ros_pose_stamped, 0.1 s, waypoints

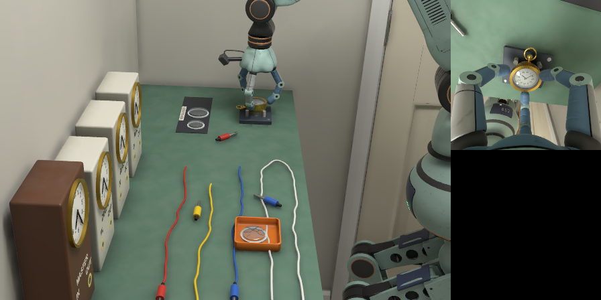R 458 27 48, 1 -1 -100, -9 -100 1, 55, tips 0 -38 144, 25 19 138, -33 17 143. Base. Camera 138 1488 678, 23 -86 -46, -96 -28 3
pose: {position: {x: 0.4583, y: 0.0274, z: 0.0484}, orientation: {x: 0.999, y: -0.044, z: 0.006, w: 0.004}}
gripper: {position: 0.0548}
thumb: {thumb_x: 0.0000, thumb_y: -0.0381, thumb_z: 0.1439}
index: {index_x: 0.0246, index_y: 0.0193, index_z: 0.1384}
middle: {middle_x: -0.0327, middle_y: 0.0167, middle_z: 0.1432}
base: {forward: 0.0000, left: 0.0000, turn_left: 0.000}

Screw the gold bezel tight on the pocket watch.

pose: {position: {x: 0.4570, y: 0.0275, z: 0.0396}, orientation: {x: 0.999, y: -0.041, z: 0.003, w: 0.002}}
gripper: {position: 0.0589}
thumb: {thumb_x: 0.0000, thumb_y: -0.0384, thumb_z: 0.1436}
index: {index_x: 0.0308, index_y: 0.0214, index_z: 0.1453}
middle: {middle_x: -0.0330, middle_y: 0.0167, middle_z: 0.1446}
base: {forward: 0.0007, left: 0.0002, turn_left: 0.000}
